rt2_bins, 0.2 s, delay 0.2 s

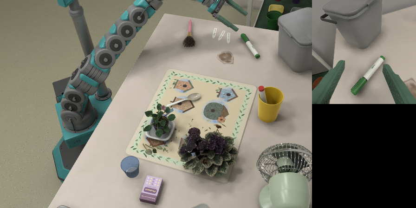R 207 771 885, 58 60 -55, 54 -79 -29, 72. Camera 1307 101 1894, -63 15 -76, 35 93 -11

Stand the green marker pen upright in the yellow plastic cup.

0 124 136 101 117 124 133 26
